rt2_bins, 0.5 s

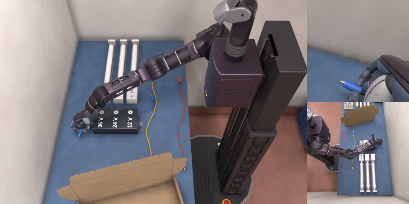R 648 57 32, 3 52 -85, 100 -6 0, 2, tips 15 29 90, 15 49 92, 5 38 52, -8 36 47, -18 35 43. Base. Camera 301 737 1211, 2 -58 -81, -100 -1 -1

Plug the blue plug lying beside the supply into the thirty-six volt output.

0 121 121 147 83 130 169 254 128 128 128 128 128 128 128 128 128 128 128 128 128 128 128 128 128 128
